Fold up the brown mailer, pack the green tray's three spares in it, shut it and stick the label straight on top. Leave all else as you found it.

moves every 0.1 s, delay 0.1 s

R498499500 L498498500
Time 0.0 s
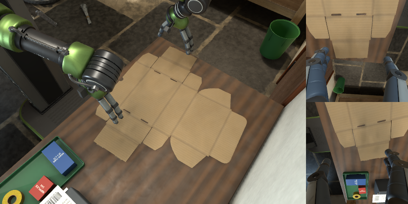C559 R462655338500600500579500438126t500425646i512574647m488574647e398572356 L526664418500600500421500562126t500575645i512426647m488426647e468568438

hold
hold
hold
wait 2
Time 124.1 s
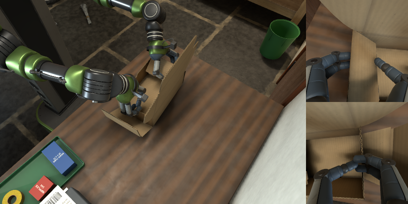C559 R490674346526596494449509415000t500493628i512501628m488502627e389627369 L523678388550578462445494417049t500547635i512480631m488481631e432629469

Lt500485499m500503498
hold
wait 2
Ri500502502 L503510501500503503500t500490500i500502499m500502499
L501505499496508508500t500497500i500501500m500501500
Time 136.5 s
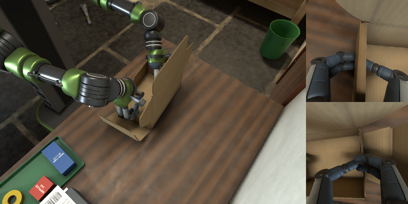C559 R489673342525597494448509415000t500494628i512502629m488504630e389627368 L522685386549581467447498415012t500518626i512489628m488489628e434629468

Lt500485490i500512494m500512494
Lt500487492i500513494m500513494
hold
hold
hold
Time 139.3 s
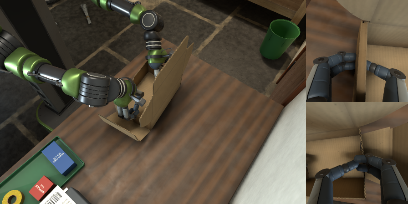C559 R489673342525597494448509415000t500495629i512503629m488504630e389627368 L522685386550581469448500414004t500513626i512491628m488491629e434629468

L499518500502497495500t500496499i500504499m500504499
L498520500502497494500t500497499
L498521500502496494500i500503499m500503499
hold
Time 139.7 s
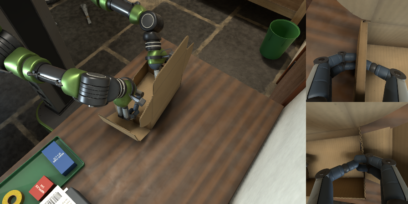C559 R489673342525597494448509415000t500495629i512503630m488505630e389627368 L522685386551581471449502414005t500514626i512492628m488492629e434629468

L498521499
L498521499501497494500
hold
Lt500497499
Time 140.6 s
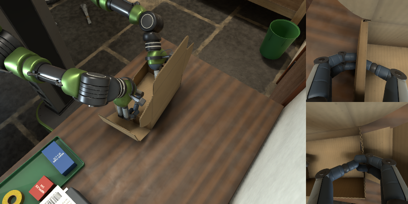C559 R489673342525597494448509415000t500495629i512503630m488505630e389627368 L522685386551581473450503414005t500514626i512492629m488492629e434629467

R500469497496497490500 L499516499500498494500t500498500i500501500m500501500
R498461495498496489500t500501499 L499515499t500499500
R495459490503496492500t500499500i500502501m500502500 L499514499
R491459486508496495500t500496500i500504501m500503500 L499512499t500501500i500499500m500499500
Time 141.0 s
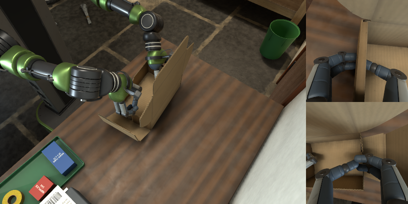C559 R488664341535593492451511413000t500495629i512503630m488505630e386627370 L522685386551581472449503414006t500515627i512492629m488492629e434629468

R488464482510496497500t500489500i500511501m500509500 L498510499499498495500t500502500i500498500m500498500
R486470479510496498500t500495500i500505500m500503500 L498508499t500500499i500499500m500499500
R485479476507497499500t500491500i500510500m500509500 L498503498t500501500i500499500m500499500
R483487473505498500500t500496500i500505500m500505500 L498498498t500504500i500496500m500496500
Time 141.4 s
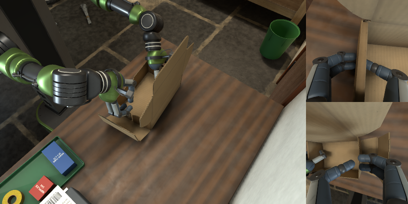C559 R485653337539592502456521413007t500487629i512511631m488511630e386627367 L522685386551581472450502414008t500516626i512491629m488491629e434629468

R482493471t500492500i500509500m500508500 L497494498t500510502i500489501m500489501
R481497471t500496500i500504500m500504500 L497490498i500489501m500489501
R481501472502500500500t500494500i500507500m500507500 L497491499t500504502i500492501m500492501
R482504473503500500500 L498493500t500499502i500496501
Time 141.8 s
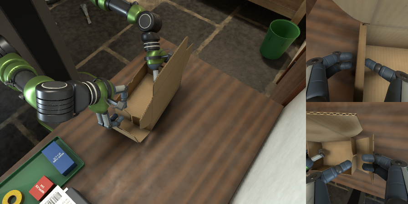C559 R480651328538592506457524413022t500480629i512519631m488518630e387627364 L522683385554580473451504413027t500525628i512481630m488481630e432629469

R483507475506499500500t500494501i500506500m500507500 Lt500498501
R485511476508498500500m500504500
R486513477509498500500t500495501i500506500m500505501
R486515478510498500500i500504500m500504500
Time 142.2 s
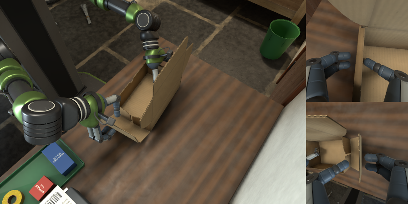C559 R475653320539591512458529414034t500473630i512525631m488525630e388626360 L521682386555579473451504413027t500523629i512479630m488479630e431629469

R486515479510498500500t500495500i500505500m500505500
R487514481510498500500
R491510486507498500500
hold
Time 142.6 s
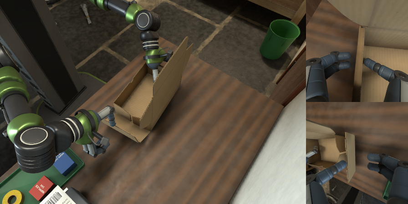C559 R471657314538589523460538417045t500468630i512530631m488530631e389624354 L521682386555579473451504413027t500523629i512479631m488479630e431629469

hold
hold
R499500501
hold
hold
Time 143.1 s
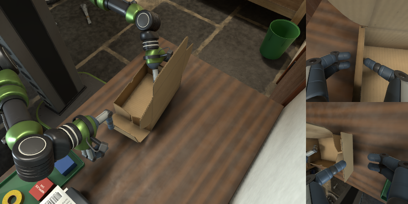C559 R470658312538589525460540417046t500468630i512530631m488531631e390623352 L521682386555579473451504413027t500523629i512479631m488479630e431629469

hold
L500499501
hold
R499499502
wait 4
R499509499505499498500t500497502i500503502m500503502 Lt500499499i500501499
R499518497510497495500t500496503i500504503m500504503 L499501500t500494498i500504499m500503499
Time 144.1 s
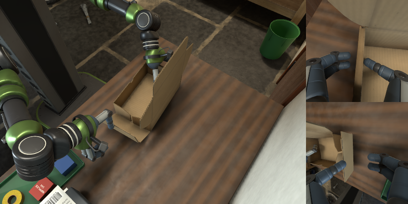C559 R470658313538589525460540417046t500468630i512530631m488531631e390624353 L522682386555579473451504413027t500523629i512479631m488479630e431629469

R499527495514496492500t500495505i500505505m500505505 Lt500495500i500505500m500504500
R500529496516496491500t500496505i500505505m500505505 L499502499m500504501
R503526502516496490500t500497504i500503504m500503504 L498501498t500497501i500504501m500504501
R506521510515496490500t500499502i500501502 L498501498500499500500t500496500i500504500m500505500
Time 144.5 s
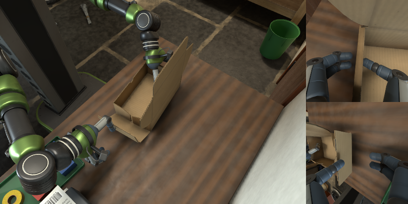C559 R470665312542583537466552422057t500462635i512536636m488536636e391622348 L521682385555579473451504413019t500519629i512483630m488482630e431629469

R510511520513496490500 L498502499t500496500i500504500m500505500
R514503528511497491500 L499504500t500496499i500503499m500503499
R517497533509497492500 L499507500t500492496i500506497m500506497
R518495536506498492500t500499501m500500501 L499509501t500499500i500501500m500502500
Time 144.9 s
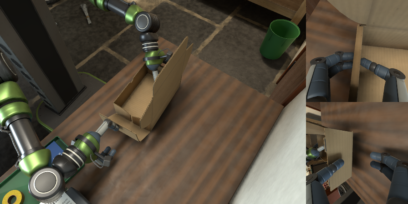C559 R473670316548571551476567430059t500462637i512537638m488538638e394620344 L521683385555579473452504412010t500514629i512487630m488487630e432629469

R520494536501499491500 L499508501t500498499i500503499m500503499
R521495535496500489500t500498502i500501502m500501502 Lt500497499i500503499m500504499
R523497534490501488500m500501501 Lt500497499m500503499
R523499533486502487500i500501501 Lm500503499
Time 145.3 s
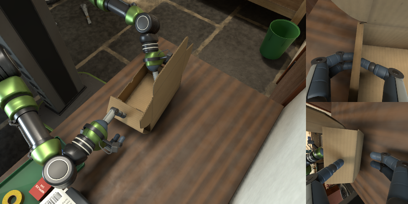C559 R479668327554565554483571431060t500461638i512538638m488538639e394622349 L521684385555579473452504412006t500511628i512488629m488488630e432629469

R522501532482504488500 Lt500499499
R519504530480506490500t500501500m500499500 Lt500499500i500502500
R516506525479509495500t500504500i500497500m500497500 Lm500502500
R514508520479511500500t500509498i500494499m500494499
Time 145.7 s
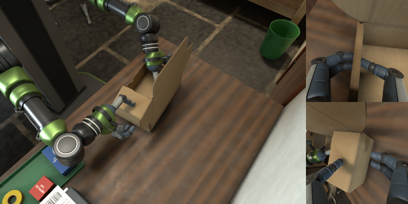C559 R486668336563566541489560421062t500460639i512539640m488539640e389625359 L521684385555579474452504412006t500511628i512488629m488488630e432629469

R512508514481511504500t500516496i500489498m500489498 Lt500499500
R511508509483511506500t500516495i500488497m500488497 Lt500500501
R509508505485510507500t500508497i500494498m500494498 Li500501500
R508509503486510507500t500499499i500499498m500499498 Lm500501499
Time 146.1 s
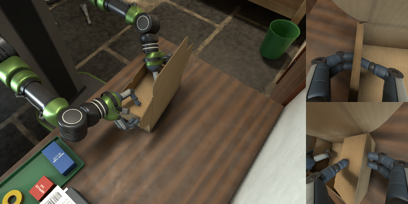C559 R490671341565573519479542412040t500473635i512530638m488530638e383628367 L521684385555579474452504412006t500512628i512488630m488488630e432629469

R507512502486511508500t500493501i500503499m500503499 Lt500501500m500501500
R506516502484512509500i500503500m500503500 Li500501500
R505519501483513510500t500494500i500504500m500504500 Lm500501500
R504518500483513510500t500498499i500502500m500502500
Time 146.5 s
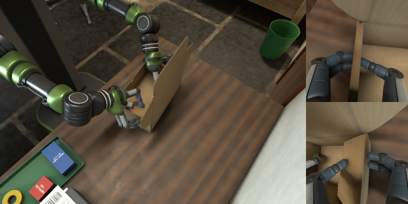C559 R492674341560580500466526410045t500470635i512531636m488531636e381628371 L521684385555580474452504412008t500513629i512488630m488488630e432629468

R503512499487510507500t500500499 Lt500499500
R502506499492506504500i500500499m500499499 Lt500499499m500502499
Ri500499499 Li500502499
Rt500500499
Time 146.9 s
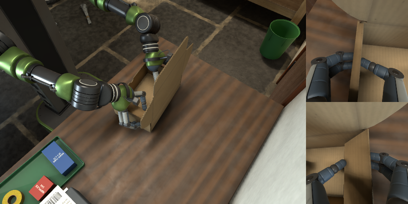C559 R493679340552584481454509412048t500468634i512533636m488533636e379628373 L521684385555580474452504412007t500512629i512488630m488488630e432629468

R499501500 Lt500499500
hold
Rt500501499i500499499m500499499 Lt500498499
hold
R499502501498501500500i500499499m500499499 Lt500499500
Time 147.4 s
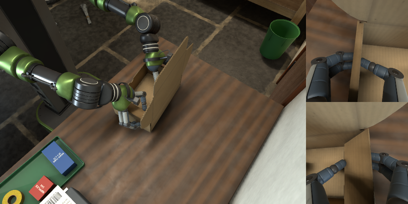C559 R493679340551584480453508412048t500468633i512533635m488532635e379628373 L521684385555580474452504412007t500512628i512488630m488488630e432629468

R499504501495502499500t500502499i500498499m500498499 Li500502500
R498505500493503498500
R498505499494503498500t500503499i500498499m500498499
R498504496495502498500i500498499m500498499 Lt500501500i500501500m500501500
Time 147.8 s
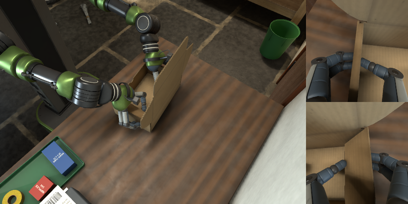C559 R493680340551583476452505413045t500469632i512531634m488531634e378628374 L521684385555580474452504412007t500512629i512488630m488488630e432629468

R498503495497501498500t500500499i500500499m500500499
R498502494497501498500
R498502493
R498501493498501498500i500500499m500500499 Lt500499500
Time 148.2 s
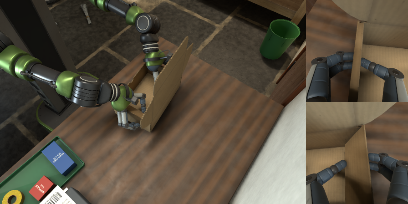C559 R493681339553580472450502413045t500468631i512530633m488530633e377629375 L521684385555580474452504412008t500513629i512488630m488488630e432629468

R498501494t500502499
R498501495
R498500496
R498500496i500500499
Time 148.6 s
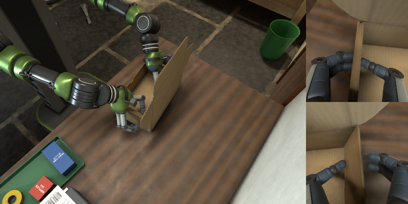C559 R492682337554579470450502414045t500468631i512530632m488530632e376629375 L521684385555580474452504412007t500512629i512488630m488488630e432629468

R498500496m500500499
hold
Rt500505497i500498498m500498498 Lt500501500
Rt500507497i500497498m500497498
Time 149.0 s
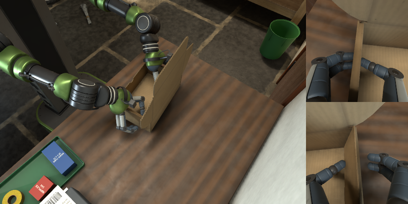C559 R492682336554579470450502414046t500467631i512530631m488530631e376629375 L521684385555580474452504412007t500512629i512488630m488488630e432629468

Rt500507497
Rt500508497i500496499m500496499 Lt500499500
R499499498t500508497i500496499 Lt500498499
Rt500508497i500496499m500496499
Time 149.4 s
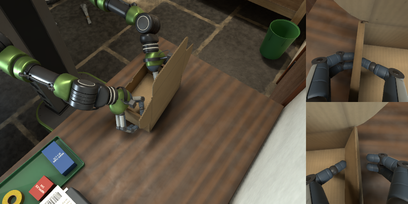C559 R492682336554579470450502414040t500470629i512527629m488527630e376629375 L521685385555580474452504412008t500513629i512488630m488488630e432629468

Rt500509497i500496499m500496499 Lm500501500
Rt500509497
Rt500510497i500497500m500497500 Lt500499500
Rt500510497i500497500m500497500
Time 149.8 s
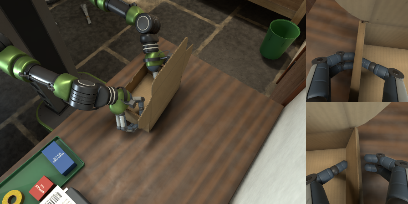C559 R492682336554579470450501414033t500473628i512523628m488522629e376629375 L521685385554580474452504412007t500513629i512489630m488489630e433629468

Rt500511496i500496499m500496499
Rt500511496i500496499m500496499 Lt500499500
Rt500512495i500496499m500496499
Rt500512495i500496499m500496499 Lt500499500
